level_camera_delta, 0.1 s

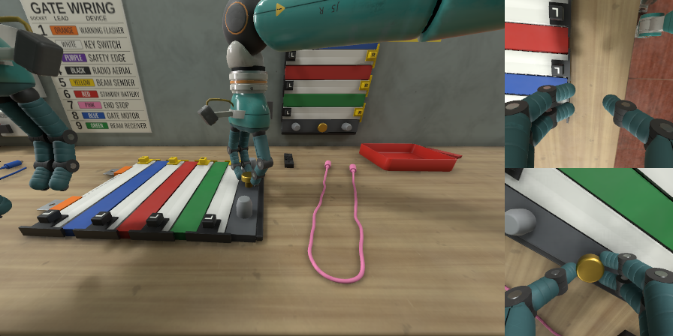R -5 153 316, 0 100 0, -54 0 84, 21, tips 0 -20 145, 12 19 147, -12 18 146. L -233 93 159, 0 100 0, -2 0 -100, 29, tips 0 24 145, 12 -22 146, -12 -23 146. Base. Head 0 24. Camera 1056, 0 41 91, 100 0 0

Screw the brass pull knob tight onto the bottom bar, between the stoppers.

R499500500500554500485t500509497i500491497m500493498 L500500500500500500501t500500500i500501500m500500500 B500500500 E499500
